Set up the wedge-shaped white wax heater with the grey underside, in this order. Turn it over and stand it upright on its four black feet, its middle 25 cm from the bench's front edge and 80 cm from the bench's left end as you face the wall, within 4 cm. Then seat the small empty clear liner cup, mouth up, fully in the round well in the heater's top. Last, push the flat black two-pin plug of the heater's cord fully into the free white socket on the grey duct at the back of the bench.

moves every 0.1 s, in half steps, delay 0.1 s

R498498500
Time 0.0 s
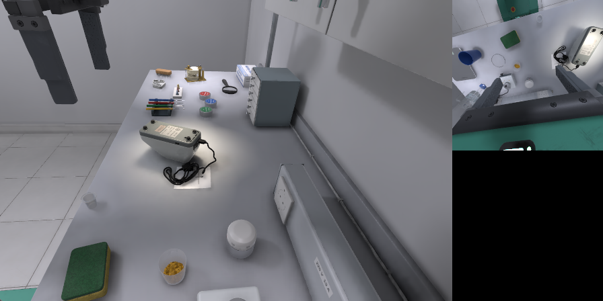C537 R454532326500600500490500600110e398444319

R497502508500502498500
R494510522498502494500
R489524545499506488500
R481538571497508482500
R478550589498512476500
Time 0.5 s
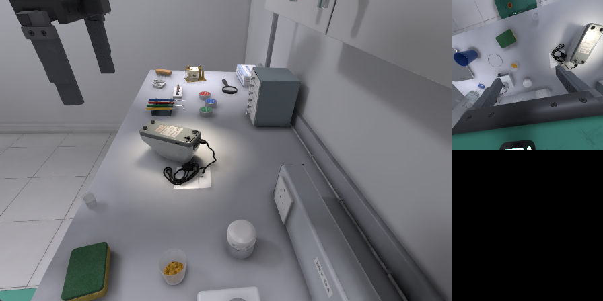C537 R452537335508600499494502600110e393445327

R477554597498512474500
R477554595498512474500
R475556596498512474500
R475554598498512474500
R473556598498514474500
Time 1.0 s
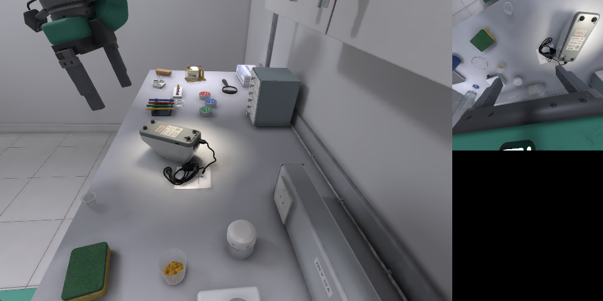C537 R446552359530595493507505600110e378454354

R475554598498512474500
R473554596498512474500
R473554596498512474500
R473556596498512474500
R473556596498512474500e426608585
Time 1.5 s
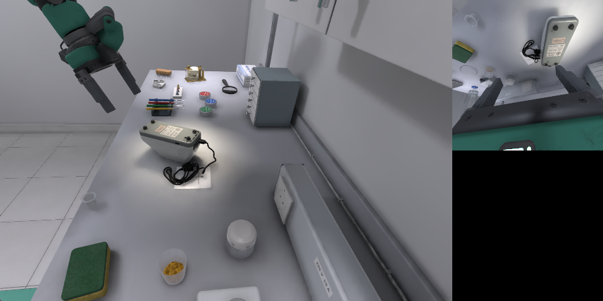C537 R440567385551585486520504598110e358477382

R473554594498512474500
R473552594498512476500
R476552588498512478500
R481542573499510482500
R488526555501506486500
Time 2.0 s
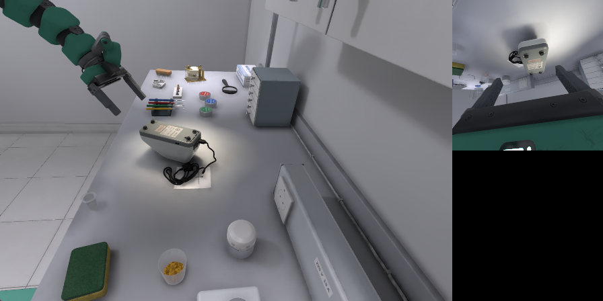C537 R433581408566572477531502595110e348499396

R494512530503504492500
hold
hold
R500498500500498500500
R500498500
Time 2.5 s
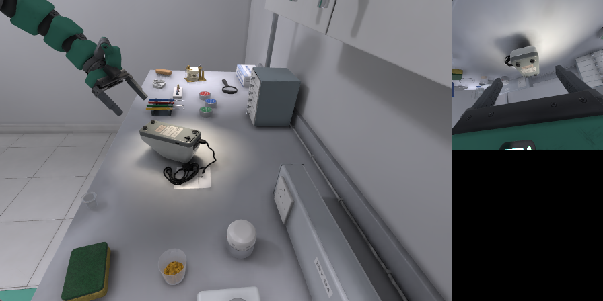C537 R433583412568569477532500595110e348501398

hold
hold
hold
hold
R498496498
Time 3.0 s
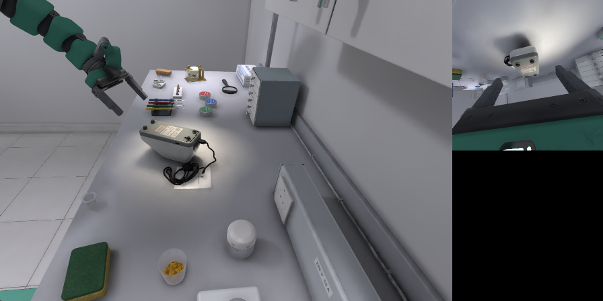C537 R433583412568569477532500595110e348501398

hold
hold
hold
R506508496498500496486
R515518493497500492500
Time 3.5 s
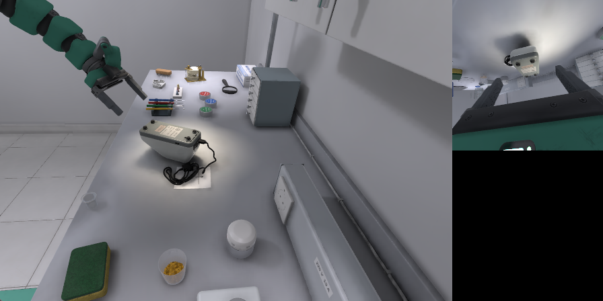C537 R433583411569568477532500595110e348502398

R527536486495502486500
R539548481493502479500
R548558479492500475500
R550562477492498475500
R543556481494498477500
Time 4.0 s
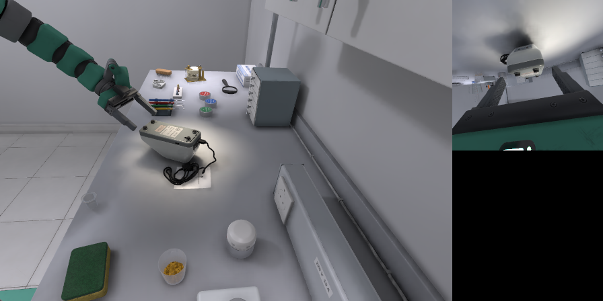C537 R443597407580554472533500594096e357517402

R541546483495500482500
R533534486497500488500e544544507
R527524490499500492500e533526508
R516516495e524516506
R512506495e518510501
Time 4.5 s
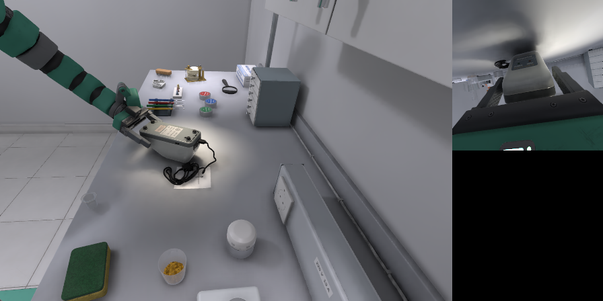C537 R452606403585544471533500594096e367528403

R506502498e510504501
Re504500502
hold
hold
R498498500498500500483
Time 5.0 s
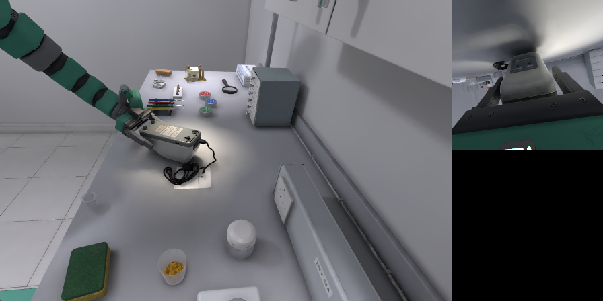C537 R453607403585544471533500594096e368528403

hold
hold
hold
R500498498500500498500
R500492498500500496500
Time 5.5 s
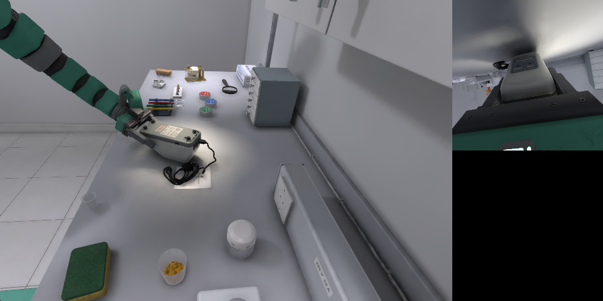C537 R453607403585544471533500595081e368528403

R502486498498500494500
R506474496495500486500e495504510
R508464497493500479500e495508516
R508460497490500473500e493516514
R510456495490500471500e499522512
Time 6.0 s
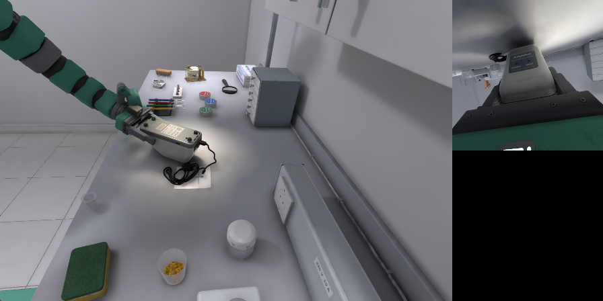C537 R454601402590530469532500595081e367530405

R510456497490500469500e501526510
R508458499490500471500e504528506
R504470500492500477500e504526504
R502480500495500484500e504520504
R500488498497500490500
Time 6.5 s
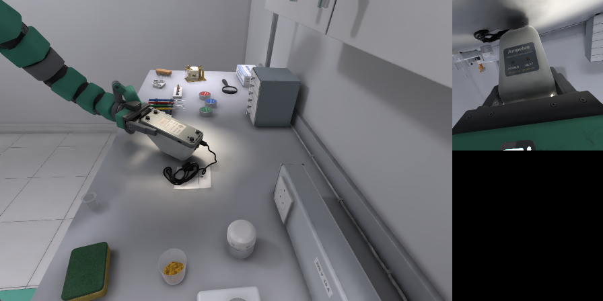C537 R456593402594509468533500595081e367535407

hold
hold
hold
R500492502490498503492
R502488504477494506500
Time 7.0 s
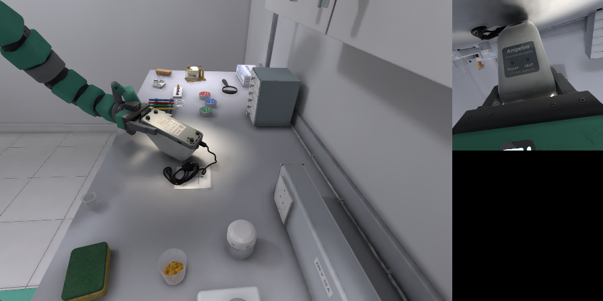C537 R457592402594508468532503595081e367535407

R503486508461488511500
R503486514447482518500
R505488520436480522500
R505490520432478523500
R509498521432478523500
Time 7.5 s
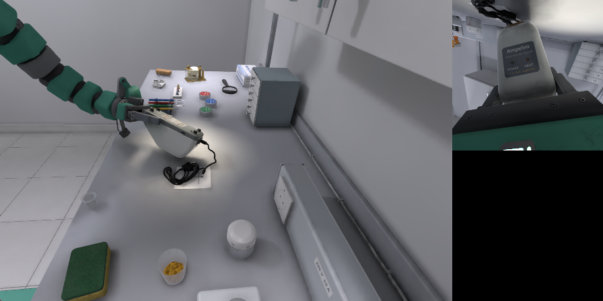C537 R458591406597511479512551585081e365532407

R506498523432478521500
R506506527430478523500
R506508525430478523500e518476507
R506512523430478523500
R507516521432480523500
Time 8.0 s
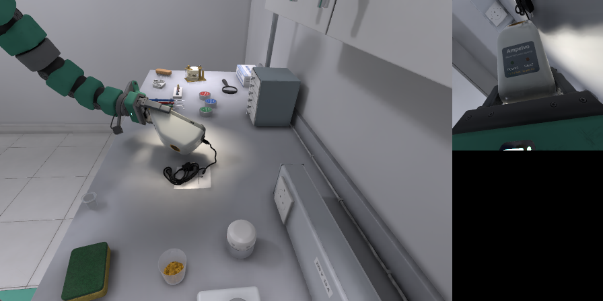C537 R460593412597522489483591538081e368526408

R507514521432480523500
R507510521430478523500
R507506519430478523500
R505506518430478523500
R505506518430478523500
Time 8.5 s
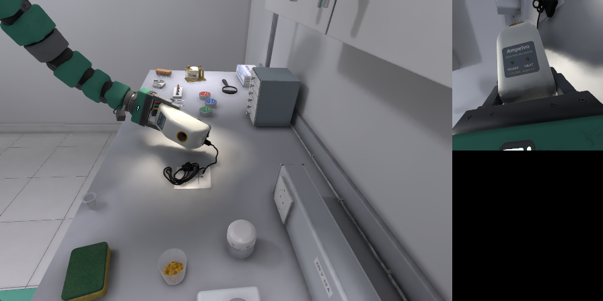C537 R462597418592537489461588473081e376520409

R505506516430478523500
R505508514430478523500
R503510512430478523500
R501512510430478523500
R501514510430478521500
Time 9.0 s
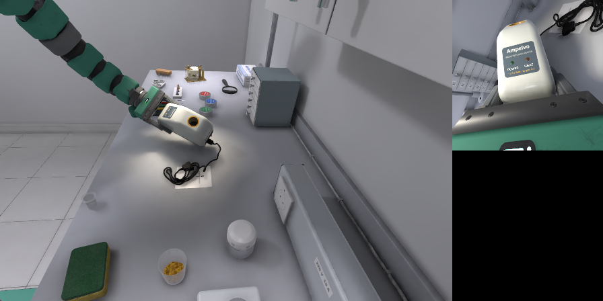C537 R463601422585548481457544421081e383519411

R500518506436478520500
R498524502445480518500
R494528502461486513500
R488534503477492508500
R485534507492496503500
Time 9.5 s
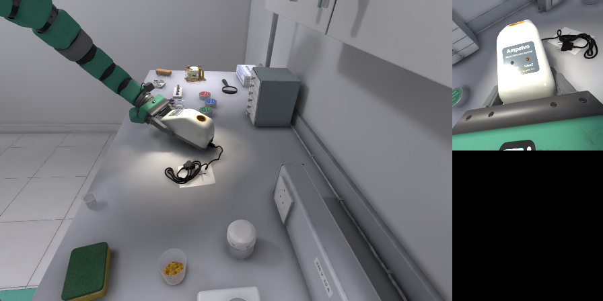C537 R463609423582550472467501406081e385526415

R486536505
R492526503502500504500
R496514502
R498504500
hold
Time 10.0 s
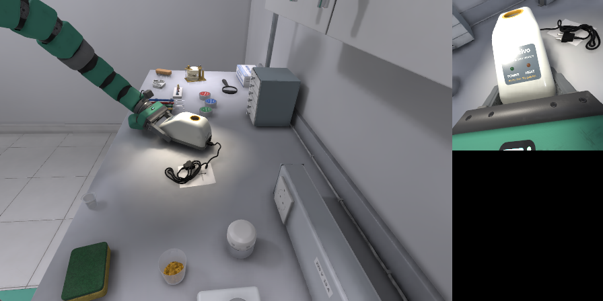C537 R461615424581551472467500406081e384532416

hold
R500498500
R500500500500500502505
R500502500
R500506500
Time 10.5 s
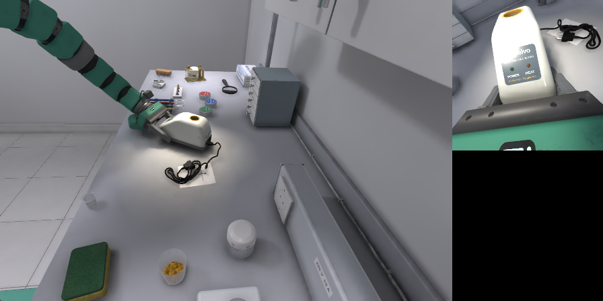C537 R460615424581551472467500406081e384532417

R500508500
R500508498
R502510498
R502508498
R500508500
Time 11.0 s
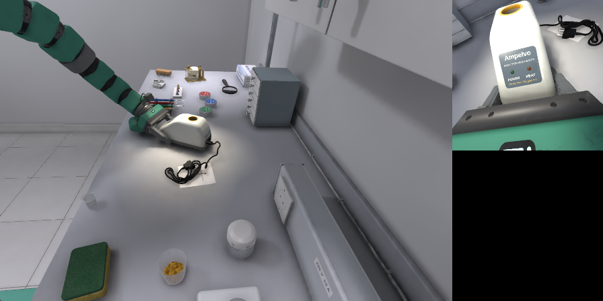C537 R461617424581551472467500406081e385534417

R500496500
hold
hold
hold
hold
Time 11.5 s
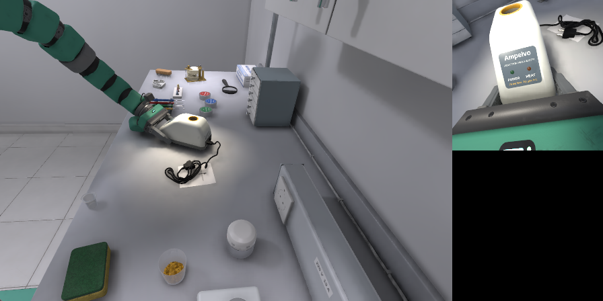C537 R461617424581551472467500406081e385533417

hold
R500498500500500500529
hold
hold
hold
R494494500500500502500
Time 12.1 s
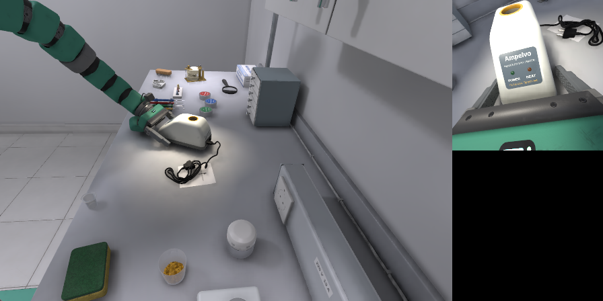C537 R461617424581551472467500406110e385533417

R486486503502500504500
R473470508503500508500
R461450515507500517500
R451436511508500527500
R448432498510498535500
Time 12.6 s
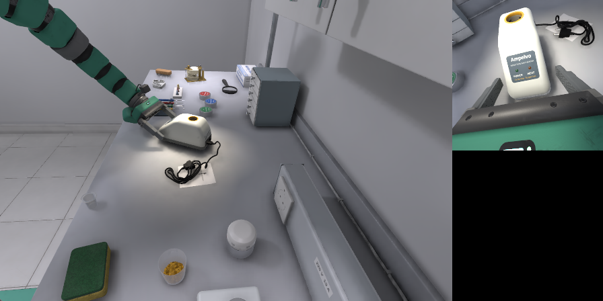C537 R453608426574562475468500405110e382519415

R452444471509496537500
R456464441508492533500
R460484413504490526500
R461494399504488524500
R464498391502488524500e527444408
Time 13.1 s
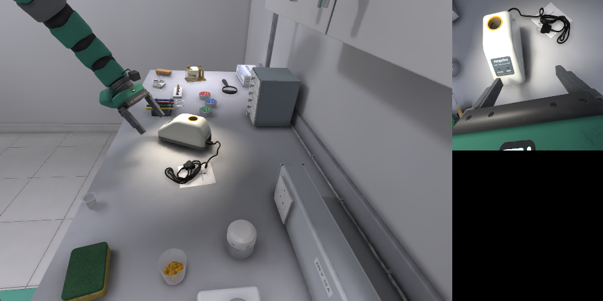C537 R441600410557581485476499403110e385495396

R464498387502488524500e529450406
R462500389502488524500e525456408
R462498389502488522500e522462409
R462498389500488522500e525466408
R464496391500488522500e525468406
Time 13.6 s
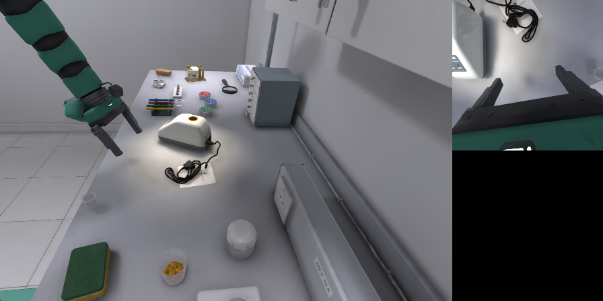C537 R432600381542590493488498401110e388483373

R462500387502488524500e529472400
R464498389502488524500e534474392
R462498387500488524500e543478379
R463498393500488522500e550482357
R467498405501490518500e548490355
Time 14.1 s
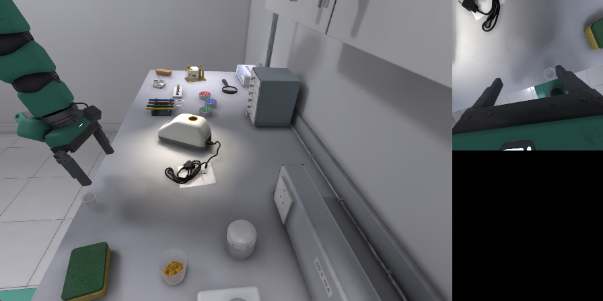C537 R422599353524597499500499400110e395476346

R477498432501494514500e538498382
R485500461499496510500e525504424
R491500483e513504463
R496500494e505504488
Re502502498
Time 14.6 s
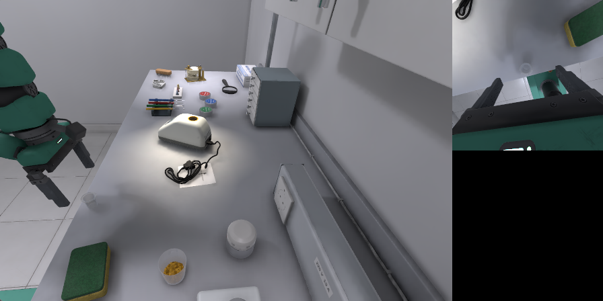C537 R419599344517598501504500400110e400476329

hold
hold
R502508502500500500460
R504520504500500500460
R504526506500500500460
R502524506500500500460
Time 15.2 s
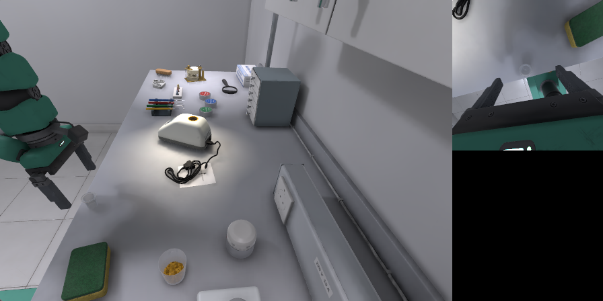C537 R420602344517599500503500400087e400479338

R500522506502500500474e469532600
R502520506e472536580
R506522504
R504528502
R504524500
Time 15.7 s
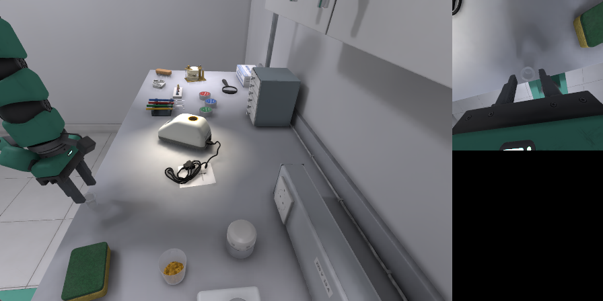C537 R421609345517599500503500400046e394488358

R502516500500498500500
R502508500
hold
hold
hold
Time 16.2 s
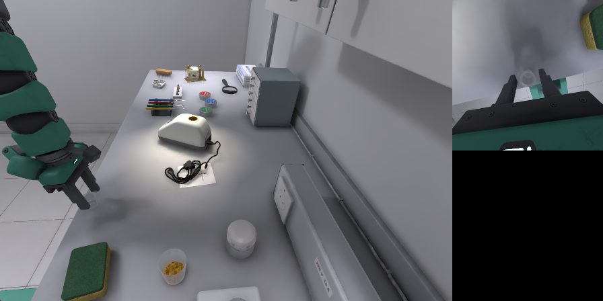C537 R421613345517599501504500400046e394492361

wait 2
R500496500500500500497
R498496500500500500496
R498498500
hold
R500498500500500500497
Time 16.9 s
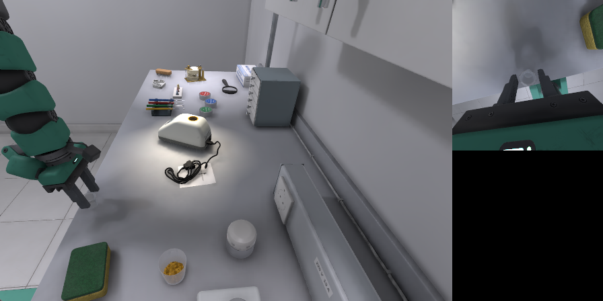C537 R421613345517599501504500400042e394492361

hold
R500498500500500500497
hold
R500498500500500500497
hold
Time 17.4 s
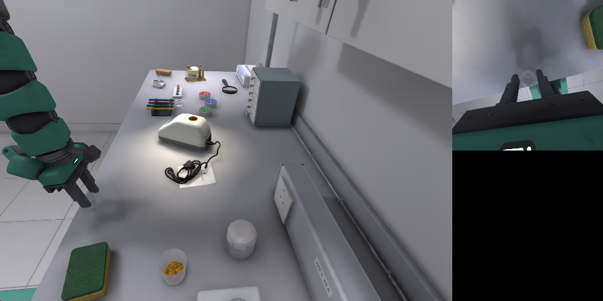C537 R421613345517599501504500400034e394492361

R498496500500500500497
hold
R500494500
R500488500
R502478504
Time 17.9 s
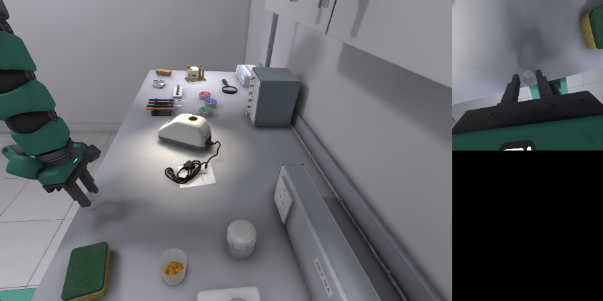C537 R421612345517599501504500400033e394491360

R507468513e510460467
R517460521500498498500e499460482
R524458534e470476524
R529458544500496498500e452492557
R530460552500494500500e456498555
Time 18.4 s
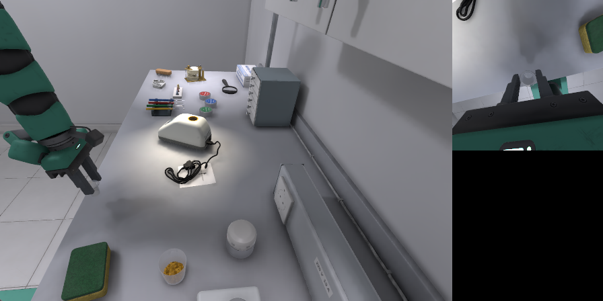C537 R425604350517598501505500400033e390484362

R538454561502492500500e471496540
R551448576502492500500e473498538
R554442584502492500500e477504536
R556440588502490498500e488504529
R554446588502490498500e511494515
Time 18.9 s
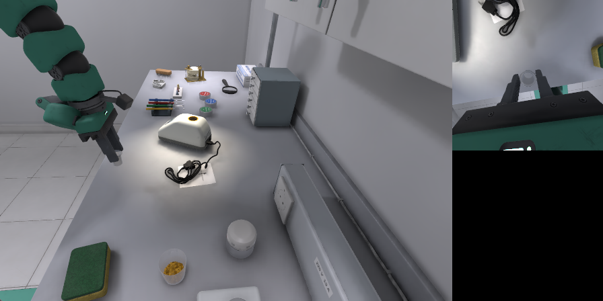C537 R437591369517599501512499401033e382485373

R556452590504490500500
R558464592504490500500
R558478590504492498500
R558490588506492498500
R554498584506492500500e584498498
